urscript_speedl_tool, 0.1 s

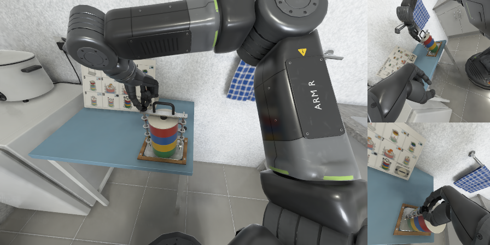R -122 243 350, 0 100 0, 38 0 92, 11, tips 15 33 124, 24 61 126, 6 58 125, -10 40 66, -21 39 60. L -456 179 17, 1 100 0, -70 1 -72, 5, tips 15 -32 124, 15 -62 126, 6 -43 74, -10 -40 66, -22 -39 59. Base. Head -31 35. Camera 1281, 5 67 74, 100 -8 0

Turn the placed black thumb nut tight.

speedl(in_tool([-0.003, 0.000, -0.037, -0.02, -0.02, -0.22]), a=5) # right
rq_move(219) # right
set_thumb([0.000, 0.000, 0.000]) # right
set_index([0.000, 0.000, 0.000]) # right
set_middle([0.000, 0.000, 0.000]) # right
set_ring([0.000, 0.000, 0.000]) # right
set_little([0.000, 0.000, 0.000]) # right
speedl(in_tool([0.000, 0.003, 0.001, 0.00, 0.00, 0.00]), a=5) # left
rq_move(240) # left
set_thumb([0.000, 0.000, 0.000]) # left
set_index([0.000, 0.000, 0.000]) # left
set_middle([0.000, 0.000, 0.000]) # left
set_ring([0.000, 0.000, 0.000]) # left
set_little([0.000, 0.000, 0.000]) # left
set_base([0.000, 0.000, 0.00])
set_head([0.00, 0.00])
